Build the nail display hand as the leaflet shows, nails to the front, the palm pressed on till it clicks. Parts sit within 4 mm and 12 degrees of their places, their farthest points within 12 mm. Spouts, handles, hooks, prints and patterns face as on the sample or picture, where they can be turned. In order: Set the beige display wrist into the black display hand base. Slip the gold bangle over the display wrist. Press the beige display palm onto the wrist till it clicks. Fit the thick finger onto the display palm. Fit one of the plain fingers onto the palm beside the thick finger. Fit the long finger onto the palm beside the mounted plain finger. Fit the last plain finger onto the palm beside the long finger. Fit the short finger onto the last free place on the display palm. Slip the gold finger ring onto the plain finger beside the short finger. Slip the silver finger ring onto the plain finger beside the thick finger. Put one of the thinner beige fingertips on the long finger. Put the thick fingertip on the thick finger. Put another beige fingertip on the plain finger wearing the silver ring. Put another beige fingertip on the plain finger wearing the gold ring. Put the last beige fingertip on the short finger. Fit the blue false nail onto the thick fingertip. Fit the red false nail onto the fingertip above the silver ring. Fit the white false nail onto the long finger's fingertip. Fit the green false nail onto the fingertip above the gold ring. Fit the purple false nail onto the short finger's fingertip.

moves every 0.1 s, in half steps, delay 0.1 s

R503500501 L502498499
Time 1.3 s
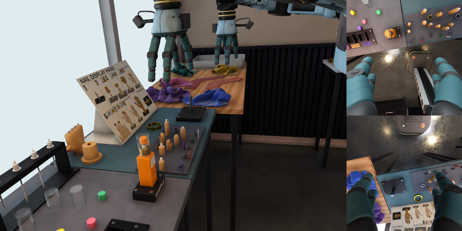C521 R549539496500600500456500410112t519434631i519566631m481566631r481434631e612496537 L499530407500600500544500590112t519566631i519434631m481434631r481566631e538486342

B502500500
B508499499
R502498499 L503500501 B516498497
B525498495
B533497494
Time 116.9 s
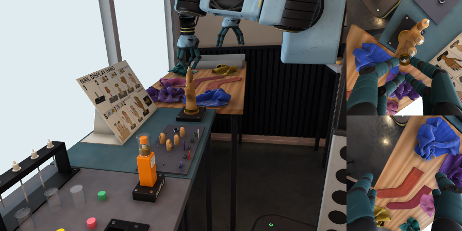C521 R576539613500600500404500472112t519434631i519566631m481566631r481434631e649498594 L514552539497600507407500463019t519518631i519483631m481495631r481508631e518489459

L502536498
L502542498
L502542496
L502538496
L502528496
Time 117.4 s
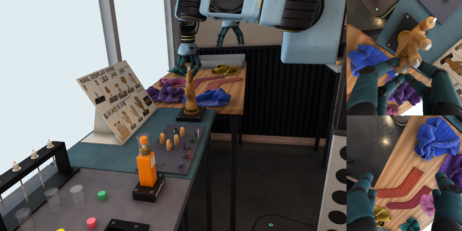C521 R576539613500600500404500472112t519434631i519566631m481566631r481434631e649498594 L515561539497600507407500463019t519518631i519483631m481495631r481508631e518492459

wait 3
Lt500497499i500503499m500503498r500496498
Lt500499500i500501500m500501500r500499500
Lt500501500i500499500m500499500r500501500
Lt500504500i500497500m500497500r500503500
Lt500506500i500495500m500495500r500505500
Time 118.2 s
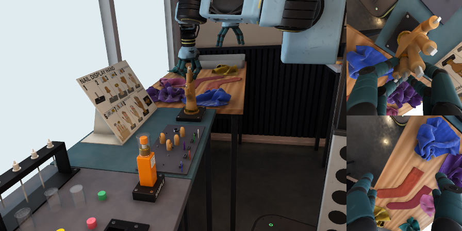C521 R576539613500600500404500472112t519434631i519566631m481566631r481434631e649498594 L515564539497600507407500463020t519518631i519482631m481494631r481508631e518494460

Lt500507500i500493500m500484500r500513500
Lt500502500i500497500
Lt500499500
L500496496i500501500
L500482496
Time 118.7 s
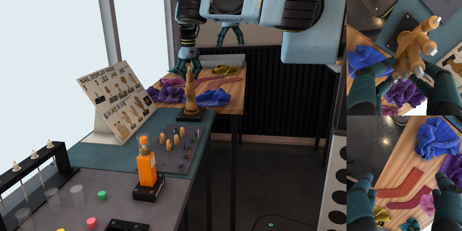C521 R576539613500600500404500472112t519434631i519566631m481566631r481434631e649498594 L515564539497600507407500463031t519524631i519476631m481480631r481521631e518494460

L500466496t500499500i500501500
L502450498
L502440498
L502434496500502500500
L500434492500504500500
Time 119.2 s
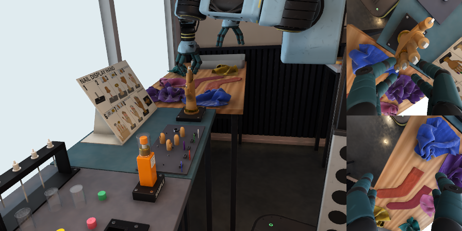C521 R576539613500600500404500472112t519434631i519566631m481566631r481434631e649498594 L515556539497600507407500463029t519522631i519477631m481478631r481522631e518491459

L495438480500518500500
L491448462500534500500
L486462442500556500500
L482478427500570500500
L479494417500580500500
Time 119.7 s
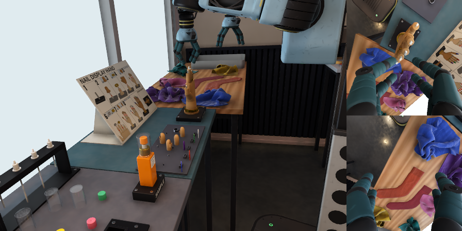C521 R576539613500600500404500472112t519434631i519566631m481566631r481434631e649498594 L514544534498600508402500480029t519522631i519477631m481478631r481522631e516486453

L479506415500584500500
L479518415498584500500e480512427
L481528417498584500500
L481538417498584498500
L481546417500584498500
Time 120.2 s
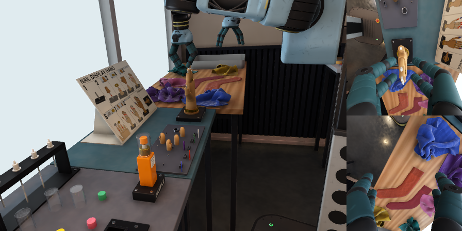C521 R576539613500600500404500472112t519434631i519566631m481566631r481434631e649498594 L509546517502600508408499540028t519522631i519478631m481478631r481522631e510487436

L479558417500584498500
L479570417500582500500
L481588419498580500500
L484602424498576500500
L486614434500566500500
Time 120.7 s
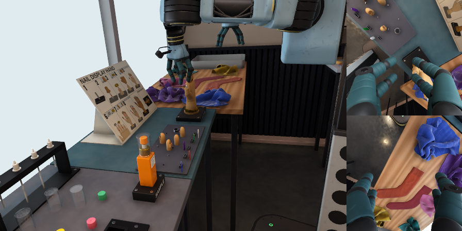C521 R576539613500600500404500472112t519434631i519566631m481566631r481434631e649498594 L505559499507600505449500586028t519522631i519478631m481478631r481522631e508495421

L488620446500554500500e501544480
L491622460500540500500e502544492
L495616472500528500500e500538508
L498592484e500536512
L500566492
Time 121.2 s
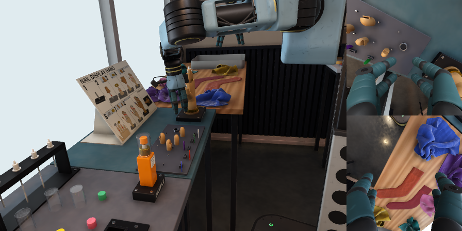C521 R576539613500600500404500472112t519434631i519566631m481566631r481434631e649498594 L502585489509600501486500599028t519522631i519478631m481478631r481522631e509505417

L502534496
hold
L502502498
hold
hold
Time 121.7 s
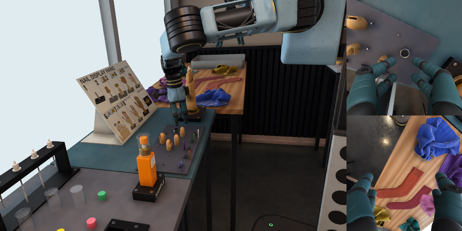C521 R576539613500600500404500472112t519434631i519566631m481566631r481434631e649498594 L502594488509600501488500599028t519522631i519478631m481478631r481522631e509508418

hold
hold
hold
L502500500
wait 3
L500508498
L500520498
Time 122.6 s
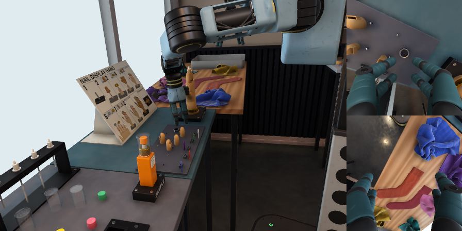C521 R576539613500600500404500472112t519434631i519566631m481566631r481434631e649498594 L502594488509600501488500599028t519522631i519478631m481478631r481522631e509509418

L502532496500502500500
L502538496
L500536498
L500530498
hold
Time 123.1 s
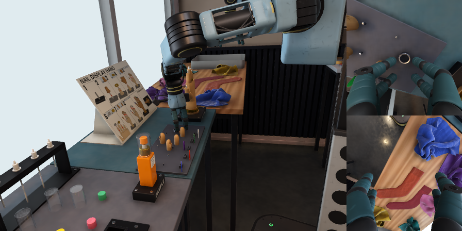C521 R576539613500600500404500472112t519434631i519566631m481566631r481434631e649498594 L502601488509600501489500599028t519522631i519478631m481478631r481522631e509512420

L502506498
hold
Lt500495500i500505500m500506500r500495500
hold
Lt500495500i500505500r500495500
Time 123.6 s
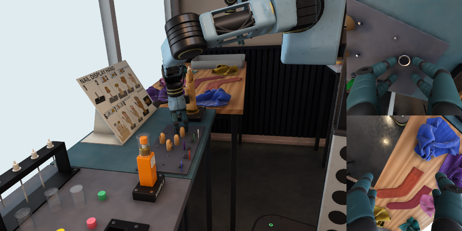C521 R576539613500600500404500472112t519434631i519566631m481566631r481434631e649498594 L502602488509600501489500599025t519520631i519479631m481480631r481520631e509513420

Lt500495500i500506500m500506500r500495500
Lt500495500m500506500r500495500
Lt500500499i500501500m500506500r500495500
Lt500501499i500501499m500506500r500495500
Lm500506500r500495500
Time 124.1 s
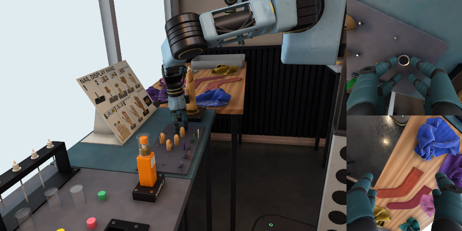C521 R576539613500600500404500472112t519434631i519566631m481566631r481434631e649498594 L502602488508600501489500599020t519517631i519481632m481488631r481513631e509512420

Lm500506500r500495500
Lm500505500r500495500
Lr500495500
Lt500498499i500505498m500504498r500497498
Lt500497499i500506498m500505497r500496497
